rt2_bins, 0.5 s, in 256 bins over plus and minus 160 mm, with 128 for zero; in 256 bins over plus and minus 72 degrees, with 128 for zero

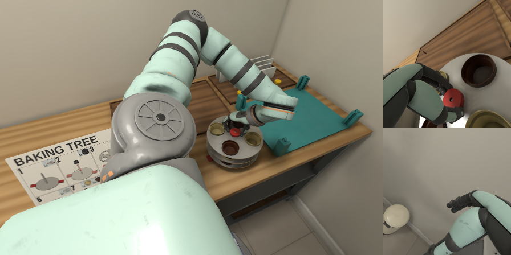R 402 -542 383, 0 0 -100, 100 0 0, 81, tips 13 -10 103, 18 89 104, 3 90 105. L 325 392 122, 0 0 -100, 52 -86 0, 32, tips 13 -17 104, 18 -61 105, 4 -62 105. Base. Head 67 48. Camera 36 71 613, 24 61 -75, 92 -39 -3

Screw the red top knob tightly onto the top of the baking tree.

0 128 128 128 128 128 128 0 128 128 128 128 128 128 128 128 128 128 128 128 128 128 95 143 128 136 129 128 123 129 127 126 128 128 128 128 128 128
